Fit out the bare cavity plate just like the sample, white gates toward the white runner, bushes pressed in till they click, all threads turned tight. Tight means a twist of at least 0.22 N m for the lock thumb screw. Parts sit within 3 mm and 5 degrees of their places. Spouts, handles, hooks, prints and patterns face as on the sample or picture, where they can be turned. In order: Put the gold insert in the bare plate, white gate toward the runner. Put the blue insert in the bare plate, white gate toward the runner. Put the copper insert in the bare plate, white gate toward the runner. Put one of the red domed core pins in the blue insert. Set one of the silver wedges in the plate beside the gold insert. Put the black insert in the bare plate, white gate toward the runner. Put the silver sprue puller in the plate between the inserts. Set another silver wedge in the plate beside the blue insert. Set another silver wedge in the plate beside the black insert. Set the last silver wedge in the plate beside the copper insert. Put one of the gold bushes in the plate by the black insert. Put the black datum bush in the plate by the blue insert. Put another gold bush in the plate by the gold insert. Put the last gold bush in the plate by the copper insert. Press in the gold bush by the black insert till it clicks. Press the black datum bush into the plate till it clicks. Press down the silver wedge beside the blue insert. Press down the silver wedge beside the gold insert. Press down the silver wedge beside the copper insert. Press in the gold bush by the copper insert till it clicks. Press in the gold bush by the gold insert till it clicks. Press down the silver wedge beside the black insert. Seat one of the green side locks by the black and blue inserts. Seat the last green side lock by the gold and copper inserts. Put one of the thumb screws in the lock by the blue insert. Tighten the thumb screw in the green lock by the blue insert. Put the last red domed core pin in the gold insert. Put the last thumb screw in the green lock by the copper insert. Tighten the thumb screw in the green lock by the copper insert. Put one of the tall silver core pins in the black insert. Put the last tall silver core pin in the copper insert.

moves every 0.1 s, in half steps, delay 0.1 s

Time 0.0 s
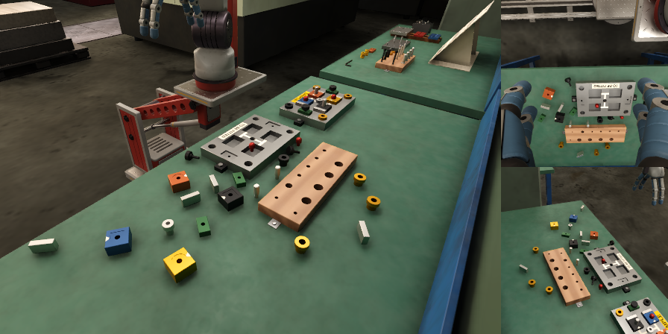C538 R451546448500600499560501580126t518426647i518574647m482574647r482426647e466461539

hold
B500497504
B500490513
B500480526
B500469540
B498459551
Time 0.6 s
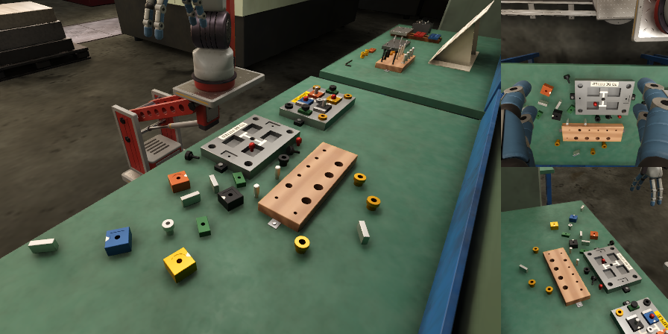C538 R454545446500600499556501583126t518426647i518574647m482574647r482426647e465461538

B496452560
B494446568
B491442573
B487441576
B484442576
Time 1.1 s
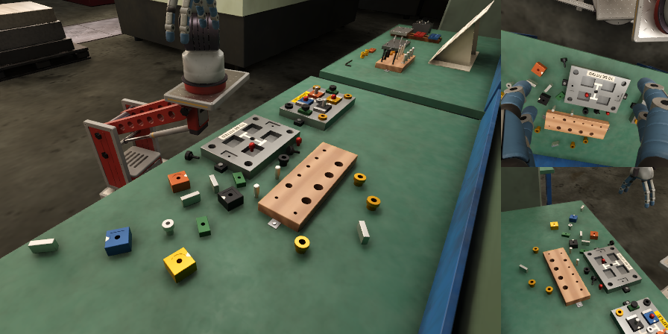C538 R466546439500600499534501594126t518426647i518574647m482574647r482426647e455461532

B482445573
B479450568
B479457561
B481464552
B484473541
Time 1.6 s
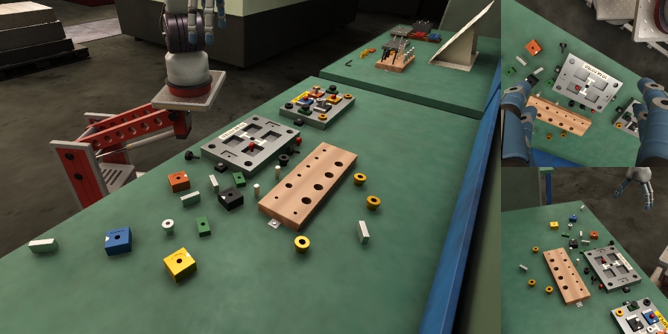C538 R474546439500600499509501600126t518426647i518574647m482574647r482426647e440461525

B488482529
B494491515
hold
hold
hold
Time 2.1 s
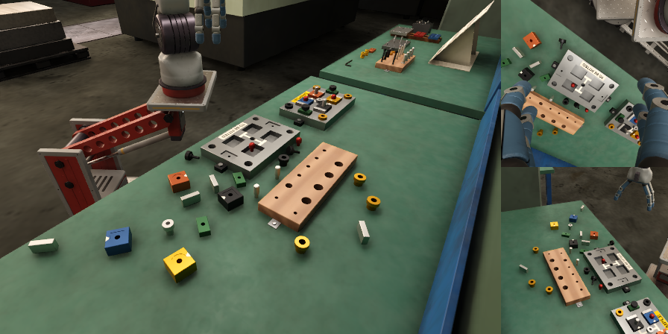C538 R476546441500600499502501600126t518426647i518574647m482574647r482426647e434461523

hold
hold
R493492482t500503500i500497500m500497500r500503500
R483486458500504500500t500507500i500493500m500493500r500507500
R469490423500512500500t500510500i500491500m500491500r500509500
R458496398500522500500t500510500i500490500m500490500r500510500
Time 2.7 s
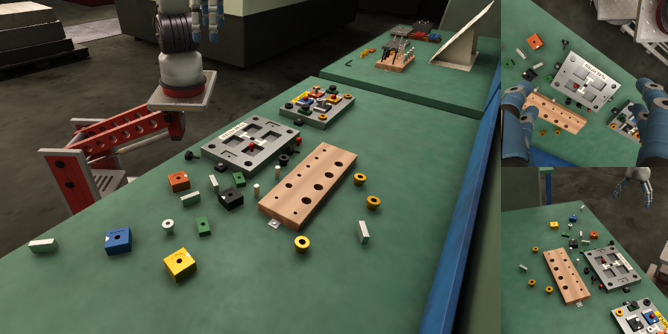C538 R474544436500600499503501600124t518430647i518570647m482570647r482430647e436461521

R453504384500534500500t500509500i500490500m500490500r500510500
R452512386500542500500t500506500i500489500m500489500r500511500
R458538395499546502500t500505500i500489500m500489500r500511500
R463566408499548502500t500505500i500496500m500496500r500504500
R470592429499548502500t500507500i500496500m500496500r500504500
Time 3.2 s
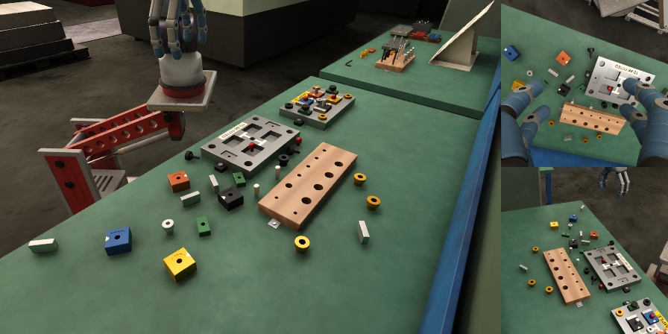C538 R462547408500600500534500594094t518443647i518554647m482554647r482446647e441464498

R477608446499546502500t500503500i500500499m500500499r500500499
R486618462499546502500t500507500i500481499m500481499r500519499
R490622473500546500500t500498500i500499500m500499500r500501500
R493624482498546499500t500500499i500501500m500501500r500499500
R494624488497544500500t500501500
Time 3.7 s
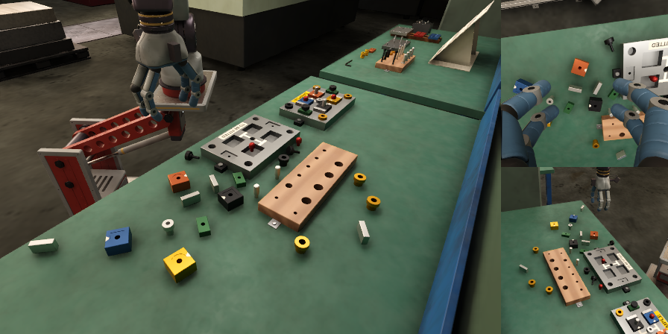C538 R456576394500600501571500570075t518451647i518542647m482542647r482458647e443470476

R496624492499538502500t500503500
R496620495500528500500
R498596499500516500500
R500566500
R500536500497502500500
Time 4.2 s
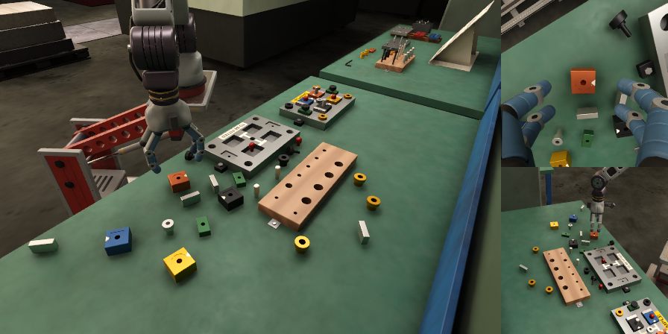C538 R455608391500600501589500546081t518452647i518548647m482548647r482452647e445480459

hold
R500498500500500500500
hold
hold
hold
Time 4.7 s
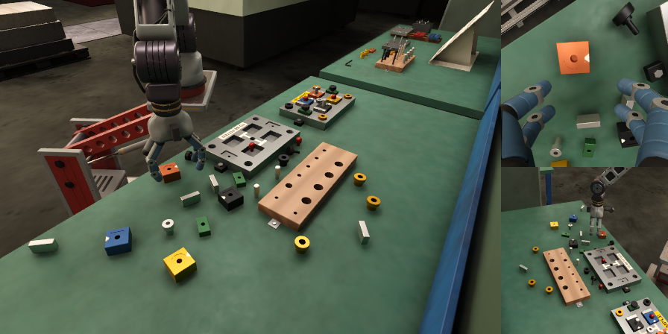C538 R455612391500600500589500545081t518452647i518548647m482548647r482452647e446482457

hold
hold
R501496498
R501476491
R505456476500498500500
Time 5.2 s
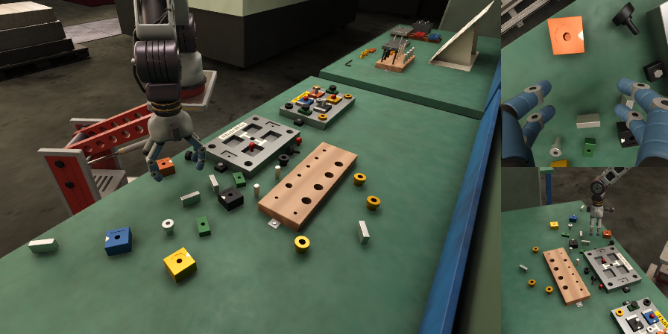C538 R455612391500600500589500545081t518452647i518548647m482548647r482452647e446482457

R512454437500494500500
R522466395500488500500
R526482373500484500500
R527494368500484500500
R525502367500484500500
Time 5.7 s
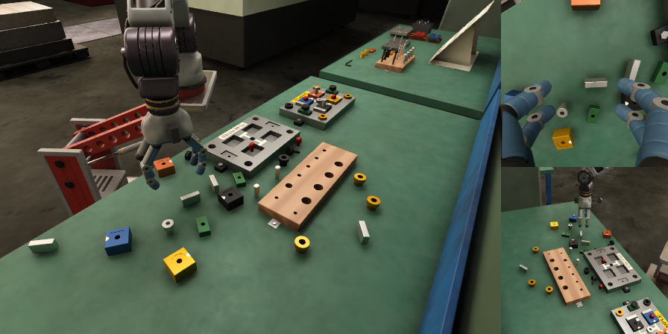C538 R459602371500600500586500552081t518452647i518548647m482548647r482452647e447488449

R527504368498484499500
R524514379498484499500
R523524390498486499500
R516534417497492500500
R510544453496496499500
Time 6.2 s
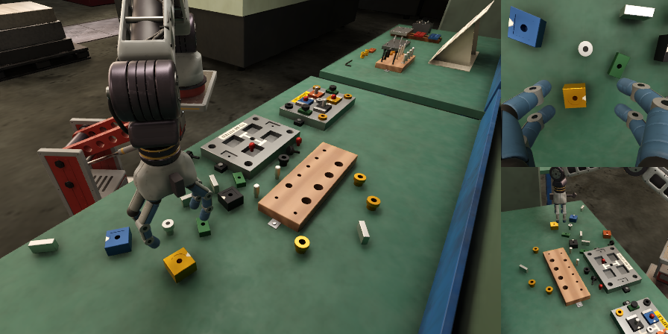C538 R466606336500600501577499564081t518452647i518548647m482548647r482452647e452522424

R504536478
R501518491
hold
R500500500500500500500
hold
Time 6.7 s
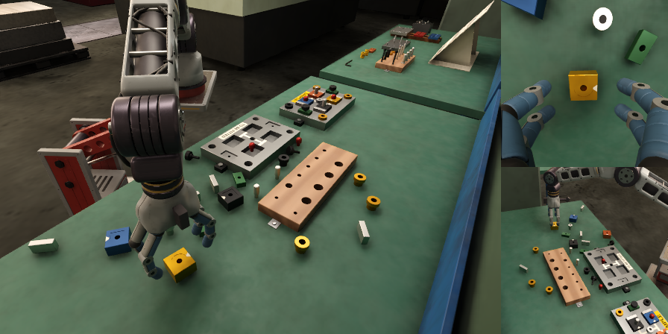C538 R467612332500600500576500565081t518452647i518548647m482548647r482452647e452527422

hold
R500514500t500504500i500496500m500496500r500504500
R497538500t500508500i500493500m500493500r500507500
R497546500t500510500i500490500m500490500r500510500
R498532499t500510500i500489500m500489500r500511500
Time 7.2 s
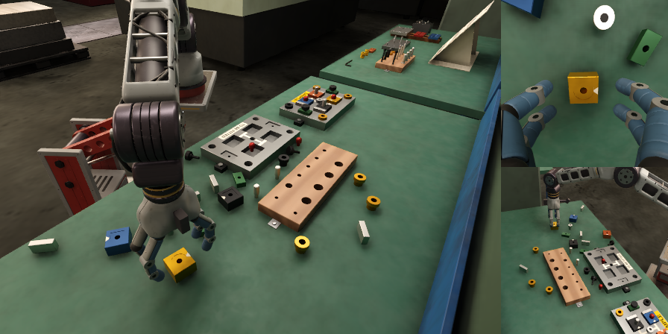C538 R467617332500600500576500565070t518457647i518544647m482544647r482456647e452529421

R500516500t500510500i500488500m500488500r500512500
Rt500510500i500488500m500488500r500512500
Rt500501500i500497500m500497500r500503500
Rt500513496i500482495m500482495r500518495
Rt500529489i500462484m500462484r500538484
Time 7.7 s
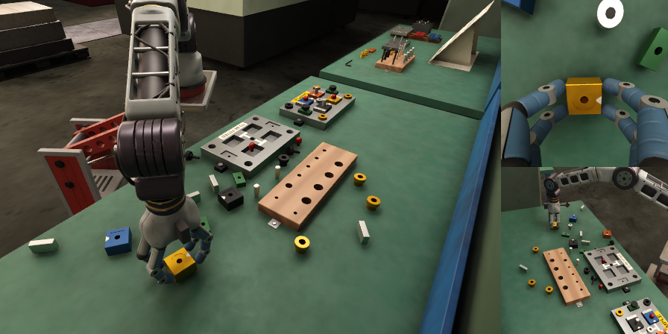C538 R467620332500600500576500565045t518469647i518530647m482530647r482470647e452530421

Rt500540480i500448468m500448468r500552468
Ri500449469m500449469r500551469
Rt500535483i500452472m500452472r500548472
Rt500533485i500454475m500454475r500545475
Rt500531486i500456477m500456477r500544477
Rt500530487i500457478m500457478r500543478
R500496500i500458479m500458479r500542479
Rt500529488r500541480
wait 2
R502472507500502500500i500459480m500459480
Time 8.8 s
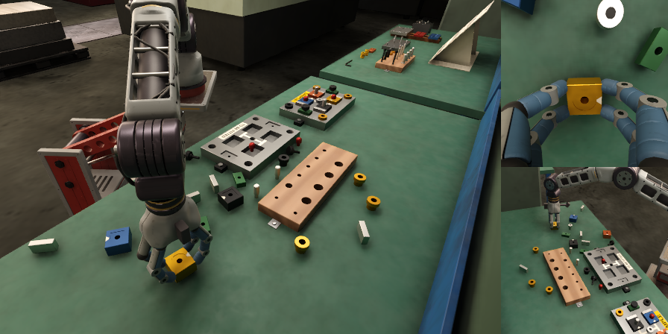C538 R467621332500600500576500565037t518474645i518527645m482527645r482474646e452530421

R507446518500506500500r500540480
R522438548500522500500
R535448580502540501500
R542462598502560501500
R542480598500574500500
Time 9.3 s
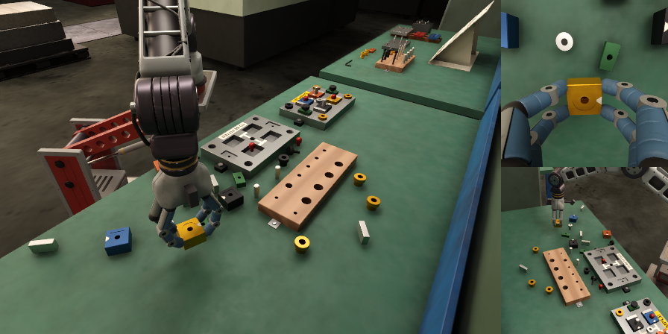C538 R472609344500600500588500547037t518474645i518527645m482527646r482474646e454515429

R542492595500582500500
R540494594502586501500
R540496591502586501500
R540496591500586500500
R542498592500586500500
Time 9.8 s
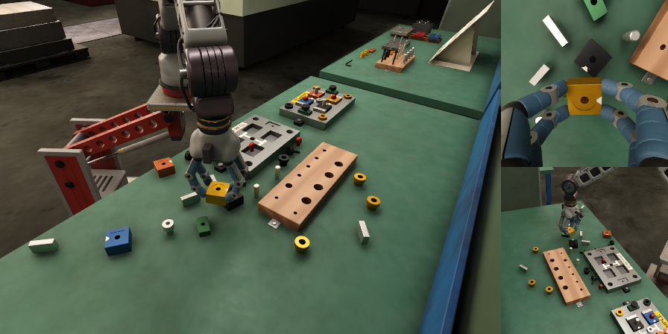C538 R484607370500600499596500472037t518474645i518527645m482527646r482474646e459495445

R542498592502588501500
R540498591502588501500
R539496593500586500500
R539496593500586500500
R540496591500586500500
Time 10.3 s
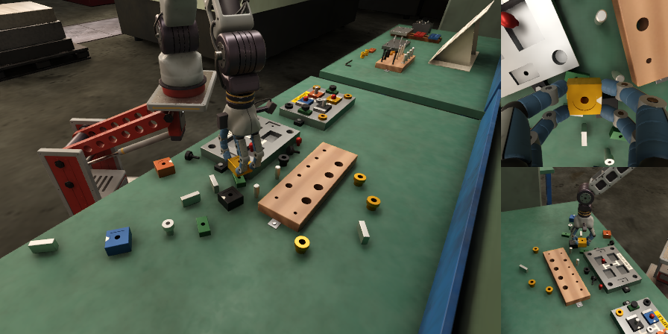C538 R495607395500600499546500411037t518474645i518527645m482527646r482474646e464484459

R540498591500586500500
R542498592500586500500
R540498594501586498500
R542498595501582498500
R544496599500568500500
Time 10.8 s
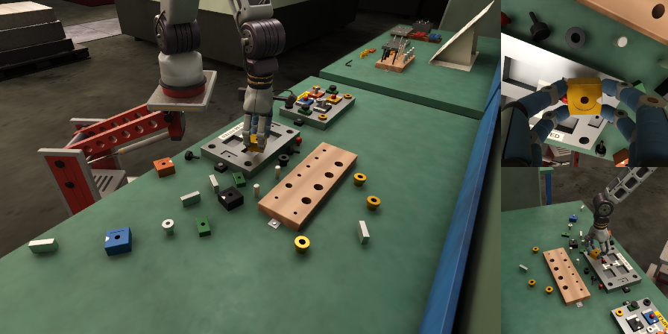C538 R506608420500600499469499405037t518474645i518527645m482527645r482474646e468477473

R545500602502552501500
R534508579502530501500
R521518550500512500500
R509512521501504498500
hold
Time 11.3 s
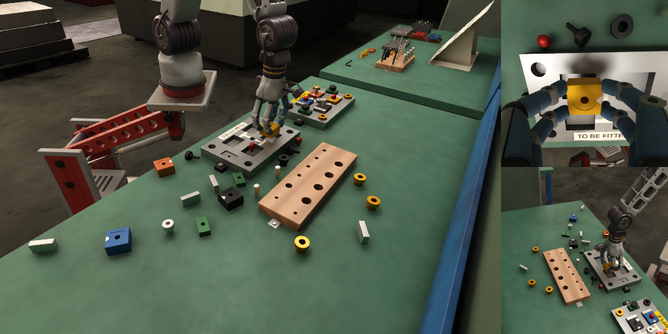C538 R515610440500600499440499420037t518474645i518527645m482527646r482474646e472474483

R501498498
hold
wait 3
R500500500
hold
hold
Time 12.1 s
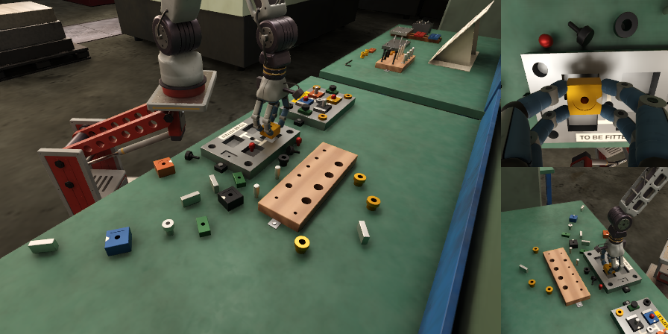C538 R515611440500600500440500420037t518474645i518527645m482527646r482474646e473475483

Rt500528489
hold
R501500498
R501504498498500499500
R501508498
R500508500498500499500
R500510500
R499510502
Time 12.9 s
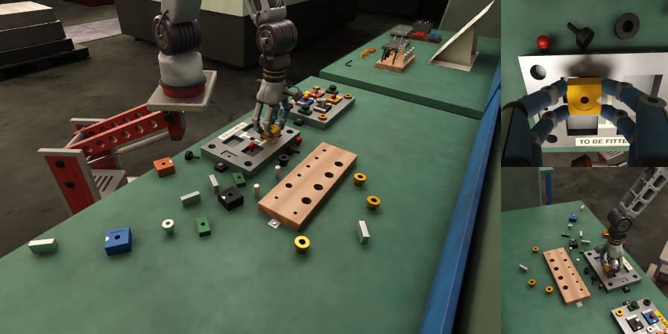C538 R515613440501600499440500420037t518473645i518527645m482527645r482474646e474475482

R500510500
R500508500
R498508499
R498508499
hold
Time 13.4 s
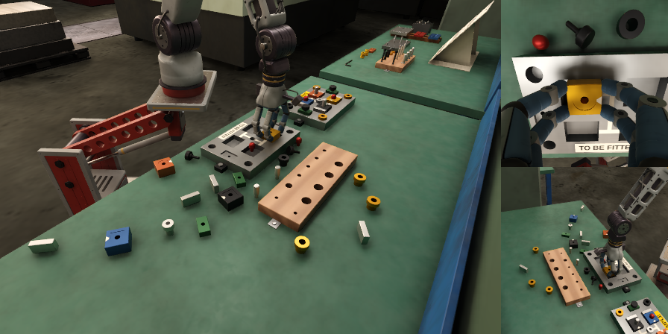C538 R515616440501600499440500420037t518473645i518527645m482527645r482474646e475477480

hold
hold
R500500500t500520494i500470489m500470489r500529489
Rt500506499i500491498m500491498r500509498
Rt500499500i500500501m500500501r500500501
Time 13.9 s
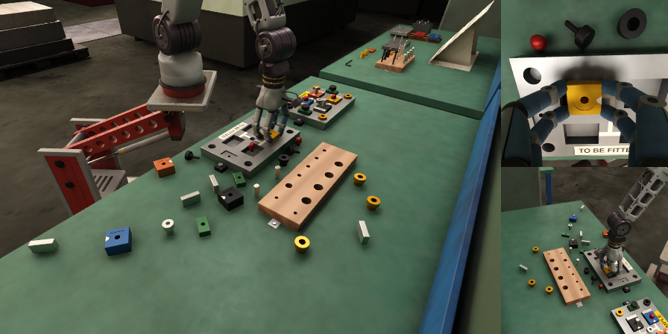C538 R515617440501600499440500420038t518473646i518527646m482527646r482473646e476477479

Ri500501500m500501500r500500499
R500492500t500500499r500500499
R498484499t500500499i500500499m500500499r500500499
R495468494500498500500t500498500i500502500m500502500r500498500
R486454485t500493500i500507500m500507500r500493500
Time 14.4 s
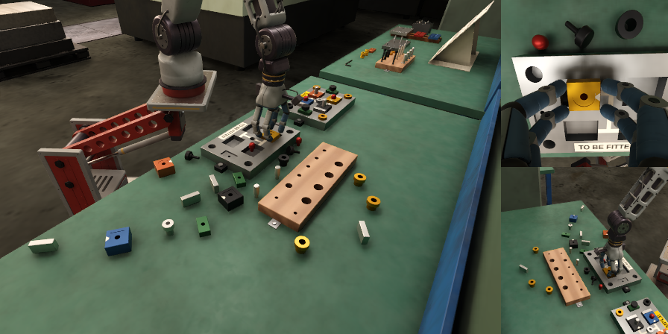C538 R515613439501600499440500420042t518471645i518529646m482529646r482471646e474476481

R463450456500494500500t500489501i500511501m500511501r500489501
R440458426500488500500t500488501i500513501m500513501r500488501
R424472410500480500500t500488500i500513500m500513500r500488500
R420488407502472501500t500491500i500510500m500510500r500490500
R419498404500468503500
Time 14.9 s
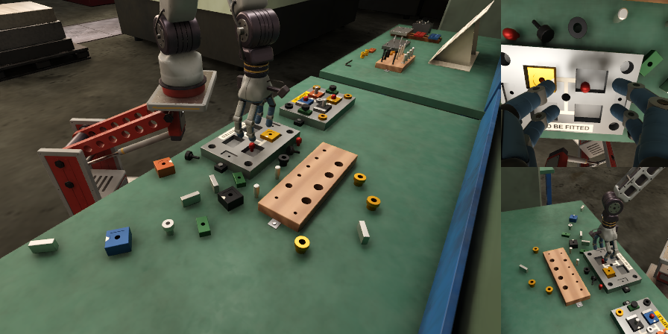C538 R501604423501600499450500414073t518455646i518544647m482544647r482456646e465473479

R420500402499468502500
R420498402499468502500
R419500404499468502500
R419500404499468502500
R419500404500468500500
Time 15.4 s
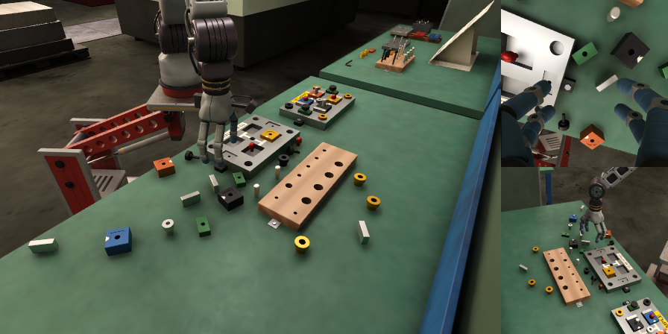C538 R477604394500600500480500402080t518452646i518548647m482548647r482452647e455479463

R419502404500466500500
R419502404499466502500
R419500404499468502500
R419500404500468500500
R419500404498468499500
